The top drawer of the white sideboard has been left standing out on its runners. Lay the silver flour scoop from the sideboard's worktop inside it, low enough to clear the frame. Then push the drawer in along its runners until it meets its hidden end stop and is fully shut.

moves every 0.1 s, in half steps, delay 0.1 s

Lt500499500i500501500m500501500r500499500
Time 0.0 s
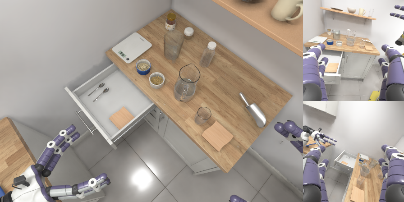C565 R570627260420507559554467577202t529383735i529616735m471616735r471384735e722702222 L437677274577516562564485425201t529617735i529383734m471383734r471617734e392761159

R509496503496502499500 L503508494501496501500t500488500i500512500m500512500r500488500
R523492508491504495500 L505520486500488503500i500512500m500512500
R541484511484506491500 L508536483503482503500t500489500i500511500m500511500r500489500
R560478515478510488500 L511556485509476503500t500494500i500511500m500511500r500489500
R575474510474514487500 L517570502514476499500t500495500i500511500m500511500r500489500e608562410
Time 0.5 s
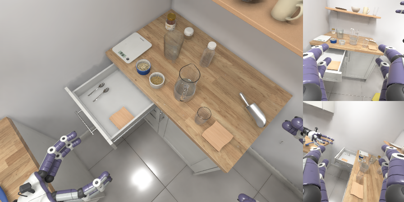C565 R579624262423517562556473578202t529383735i529616735m471616735r471384735e727692222 L439684272568515572574488433179t529603735i529398735m471398735r471602735e404770150

R589472501471518487500 L525578520518478498500t500495500i500511500m500511500r500489500e600542377
R599472485470522488500 L536576541518482495500t500493500i500511500m500511500r500489500e595532400
R600478475473526488500 L546568559515484495500t500492500i500511500m500511500r500489500e603540457
R601484465474528490500 L558556576511486497500t500492500i500511500m500511500r500489500
R597490451477526492500 L565540580507488498500t500492500i500511500m500511500r500489500
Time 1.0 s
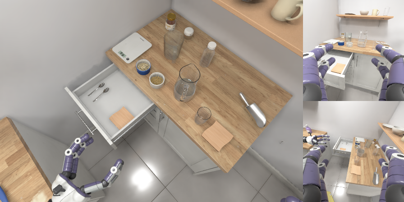C565 R605619258438539568569487571202t529383735i529616735m471616735r471384735e740669214 L449702285555501583583496445150t529592735i529416735m471416735r471584735e431781133

R594496443477526492500 L570528581500490500500t500492500i500512500m500512500r500489500
R591500443477526492500 L571520582496492502500t500491500i500512500m500512500r500488500e531520564
R590502441477524492500 L574514582493494505500t500491500i500512500m500512500r500488500e521516580
R590504441476522491500 L575506581492494506500t500490500i500505500m500505500r500495500e518512593
R586502446474520490500e540434433 L578498581489496506500t500490500i500505500m500505500r500495500e512508607
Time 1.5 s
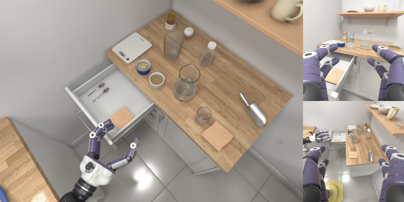C565 R630620242454554571583497556202t529383735i529616735m471616735r471384735e753655199 L468707307550503587587497451120t529578735i529432735m471432735r471568735e442787151

R575502455476518491500e548426413 L581492580488498508500t500490500e509502623
R557500465480514492500e545434411 L581484575485500510500t500491500e502492639
R542500476486510495500e527454438 L580474569481502512500t500495499i500512499m500512499r500488499e494478653
R525498488490506496500e510476471 L576466562478502512500t500499500i500503500m500503500r500497500e485464663
R511500497 L568460553478504515500t500489499i500515499m500515499r500485499e476450666
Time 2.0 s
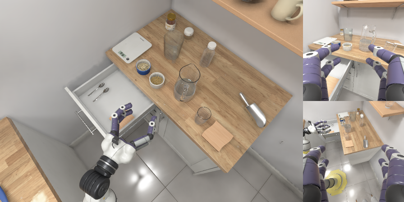C565 R644620233465566566588500547202t529383735i529616735m471616735r471384735e762643180 L489703326548519586587497451100t529566734i529440734m471440734r471560734e444784186

L564454540478506515500t500499500i500494500m500494500r500506500e466436663
R500500500 L561450532478506515500i500494500m500494500r500506500e435416652
L556450525479506514500e410396641
L552448521481506515500e417386633
L549450515482506513500e462396623
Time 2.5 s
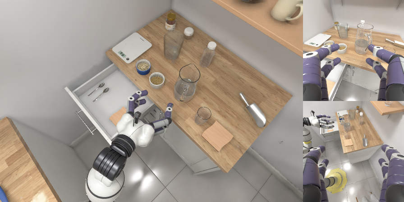C565 R645621233466567566589500546202t529383735i529616735m471616735r471384735e762642181 L505692334546540579586499450104t529565734i529435734m471435734r471565734e429762225

L553448511481506512500e503404620
L558450508482506511500e532410612
L561446508482502511500e547410609
L567450505485498510500e533402596
L571450503486496509500e513390586
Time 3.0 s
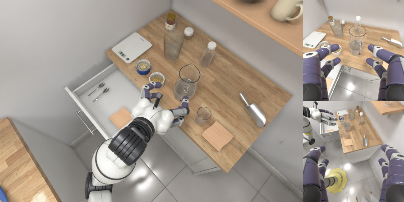C565 R645621233466567566589500546202t529383735i529616735m471616735r471384735e762642181 L521679336541556571586500450104t529565734i529435734m471435734r471565734e436736255

L572452502488494508500e503382576
L575456499487494505500e505384568
L581462498489492503500e515386560
L582470500490492502500e522392550
L586476498492490500500e520392543
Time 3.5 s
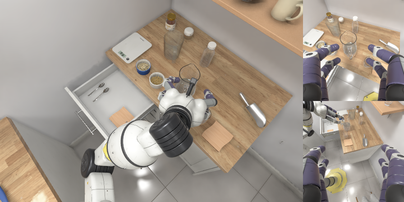C565 R645621233466567566589500546202t529383735i529616735m471616735r471384735e762642181 L541669336529566569591502459104t529565734i529435734m471435734r471565734e441704273

L592482498492488500500e526384540
L595492501493486499500e527386533
L596500502491486497500e538392527
L593510502493486496500e542400520
L598518503494486497500e546398515
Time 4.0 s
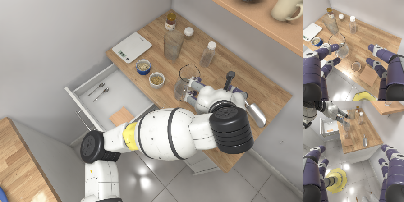C565 R645620233466567566589500546202t529383735i529616735m471616735r471384735e762642181 L565668337516571568597501476104t529565734i529435734m471435734r471565734e453672283

Re501502499 L598526503496486496500e556404511
L601532503496484496500e568408506
L601538503496482496500e576408500
L602542505497482497500e583408493
L604550506497482497500e600432489
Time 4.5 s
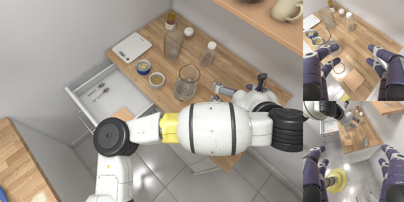C565 R645621233466567566589500546202t529383735i529616735m471616735r471384735e762642181 L591677338501573568600502497104t529565734i529435734m471435734r471565734e476645283

L604550506498482496500e611474489
L603554503498482496500
L603560500500482497500
L605562502501484499500
R501500499501500501500 L598560501504484498500
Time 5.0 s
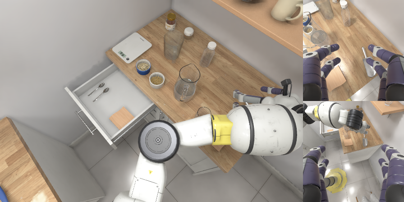C565 R645621233466568565589500546202t529383735i529616735m471616735r471384735e762642181 L617691340486575565598503519104t529565734i529435734m471435734r471565734e512644277

L588554500504486498500
L578550496504490498500
L561542496504494498500
L541532497504498498500
L527518498
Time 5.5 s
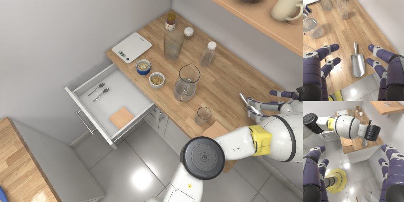C565 R645621233466567566589500546202t529383735i529616735m471616735r471384735e762642181 L633702340476574563595504531104t529565734i529435734m471435734r471565734e537649267

L518512498501502496500
hold
hold
hold
hold
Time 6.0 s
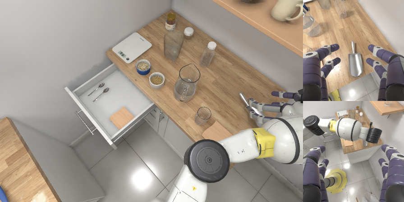C565 R645620233466567566589500546202t529383735i529616735m471616735r471384735e762643180 L636703339477574564595503531104t529565734i529435734m471435734r471565734e538650266

hold
L501502501
hold
hold
L500520511t500496500i500504500m500504500r500496500
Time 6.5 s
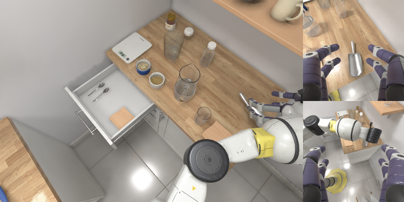C565 R645621233466567566589500546202t529383735i529616735m471616735r471384735e762643180 L636703340478574564595503530104t529565734i529435734m471435734r471565734e538650266

L499538521t500495500i500505500m500505500r500495500
L498554526t500495500
L499558524503502500500t500499500i500502500r500498500
L498558520t500495499i500508499m500508499r500492499e495538506
L496556516501502499500t500498500i500504500m500504500r500496500e493538507
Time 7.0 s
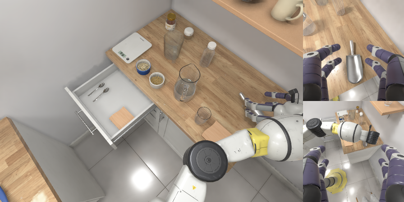C565 R645620233466567566589500546202t529383735i529616735m471616735r471384735e762643180 L636715345477573564595503530095t529561734i529439734m471440734r471561734e539655267

L496550513t500493499i500510499m500510499r500490499
L497532509t500501501i500497501m500497501r500503501
L499518501
hold
Li500498500r500502500
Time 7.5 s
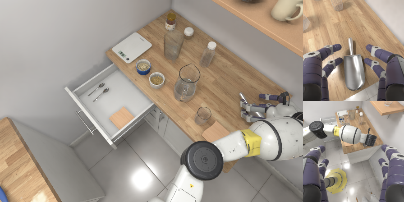C565 R645621233466567566589500546202t529383735i529616735m471616735r471384735e762643180 L635724348478573565595502530090t529558735i529442735m471442735r471558735e538662267

Lt500494500i500507500m500507500r500493500
Lt500488500i500512500m500512500r500488500
L500502500t500488500i500512500m500512500r500488500
Lt500488500i500512500m500512500r500488500
Lt500496499i500506499m500506499r500494499
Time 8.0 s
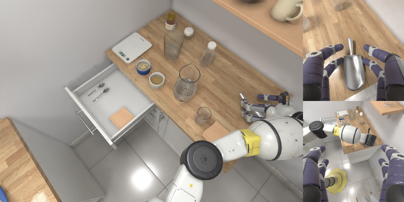C565 R645621233466567566589500546202t529383735i529616735m471616735r471384735e762643180 L635724348478573564595502530066t529546735i529454735m471453735r471547735e538662268

Lt500494498i500509497m500510497r500490497
Lt500493497i500513496m500516495r500484495
Lt500492498i500512497m500517496r500483496
hold
Li500503500
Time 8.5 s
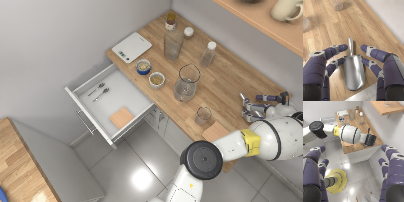C565 R645620233466567566589500546202t529383735i529616735m471616735r471384735e762643180 L635724348478573564595502530041t529535732i529469731m471454734r471546734e538662268

L500498500
L500488500t500506503i500489504m500505501r500495501
L499476499
L497462497m500507500r500494500
L494452497t500502500m500508499r500492499
